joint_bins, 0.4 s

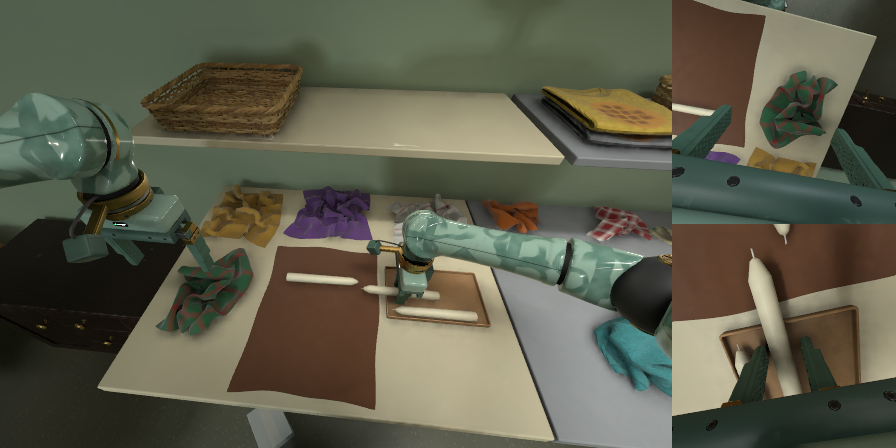R joints 72 27 -93 86 96 -86 -3, 473 -113 840, 0 5 -100, 100 1 0, 36. L joints 106 71 -97 129 130 -110 93, 361 297 1065, 1 0 -100, 1 100 0, 110. Torso joints 368. Base. Head 6 46. Camera 136 8 1406, 69 7 -72, 10 -100 0

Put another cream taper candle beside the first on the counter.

127 128 128 127 127 129 128 75 128 128 128 128 128 128 128 255 128 128 128 128 128 128
